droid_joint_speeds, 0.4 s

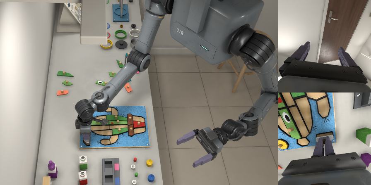R joints 17 -4 -7 67 20 -85 28, 521 -189 49, 0 0 -100, 64 77 0, 11. L joints -36 14 22 137 -25 -7 29, 428 296 399, 97 -26 -3, 26 97 0, 94. Torso joints 573. Base. Camera 1075 578 1470, -50 -42 -75, -71 70 8

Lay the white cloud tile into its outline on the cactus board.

[0.01, -0.01, 0.02, -0.06, -0.01, 0.05, 0.00, 1.00, 0.00, 0.00, 0.00, 0.00, 0.00, 0.00, 0.00, 0.00, 0.000, 0.000, 0.000, 0.000]
